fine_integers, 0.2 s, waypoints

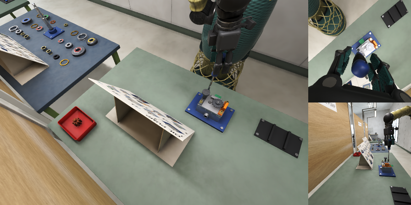R 670 -6 276, -4 12 -99, 92 39 1, 54. Base. Camera 1121 -19 674, -44 -29 -85, -43 90 -8
66980,-642,27561,-16778,-25368,-1164,5399,0,0,0

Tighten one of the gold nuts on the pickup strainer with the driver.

66932,-524,27742,-17178,-26217,-42,5399,-12,4,-5
